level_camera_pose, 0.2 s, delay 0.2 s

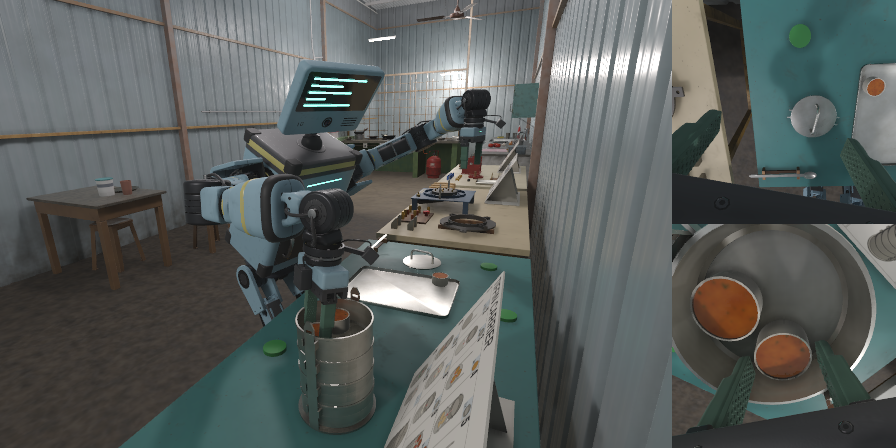R -43 354 574, -11 99 -6, 44 0 -90, 57. L 467 169 1294, 0 100 1, -65 0 -76, 110. Base. Camera 534, -1 28 96, 100 3 0
R489588394489599494544500410057 L617542574500600501435500424110 B500500500

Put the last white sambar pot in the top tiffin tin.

R493571400490599495546500411057
